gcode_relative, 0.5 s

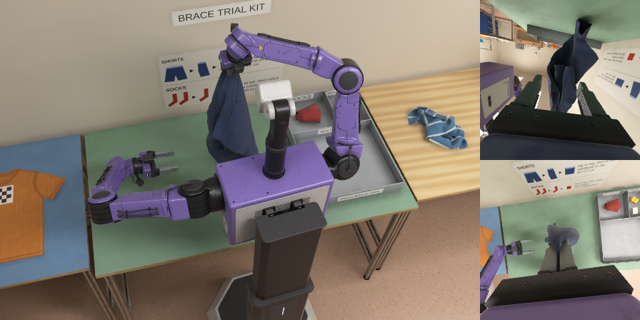R 429 19 606, 42 0 -91, 0 -100 0, 8. L 425 261 201, -1 -99 -14, 100 -1 0, 69. Base. Camera -767 381 1770, 57 -19 -80, -30 -95 1

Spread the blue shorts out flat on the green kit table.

T1 G91 G1 X0.0 Y0.0 Z0.0 A0.0 B0.0 C0.0 S8.5
